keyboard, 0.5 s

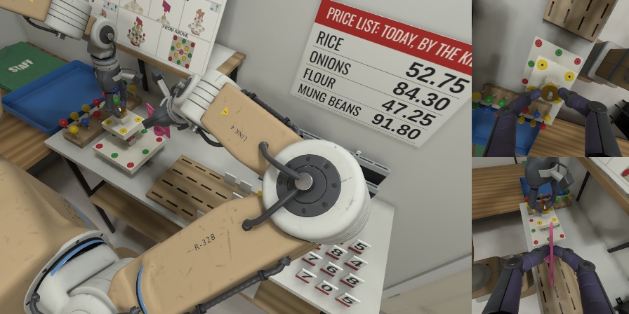R -139 455 470, -47 72 51, 74 0 68, 0, tips 0 -7 145, 0 8 146. L -281 547 592, 0 100 0, -8 0 -100, 25, tips 0 20 146, 0 -21 147. Base. Camera 1617, 9 77 63, 99 -12 0

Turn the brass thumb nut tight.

L> q36 z9 thumb 0 7 0 index 0 -6 1
